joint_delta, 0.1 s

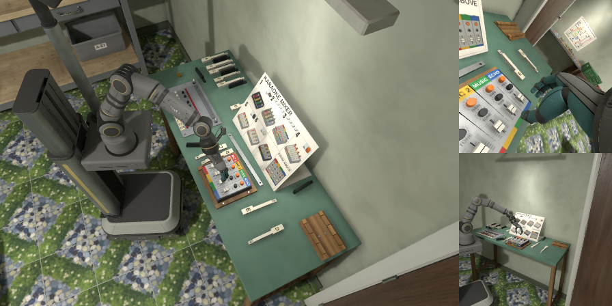R joints -11 22 -35 99 -22 37 61, 502 -219 136, 1 0 -100, 42 -91 1, 39, tips 12 13 104, 20 65 105, 5 66 105. Torso joints 502. Base. Camera 497 -791 1247, 3 51 -86, 100 -5 1

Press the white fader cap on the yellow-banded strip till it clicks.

R500499500499500503499501t500500500i500500500m500500500
